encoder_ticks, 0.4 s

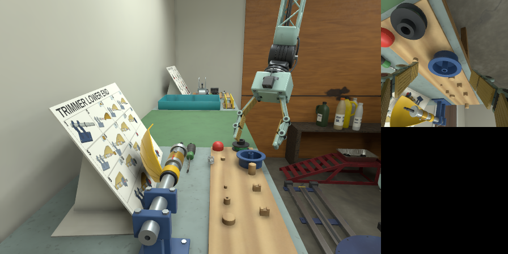R joints 5 40 134 108 37 10, 686 140 85, 32 55 -77, -86 51 0, 120. Torso joints 147. Base. Camera 833 904 347, 9 -96 -28, -100 -9 -1
2103,2500,3570,3276,2473,2159,120,147,0,0,2048

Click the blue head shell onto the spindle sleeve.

2078,2535,3555,3328,2482,2125,103,147,0,0,2048
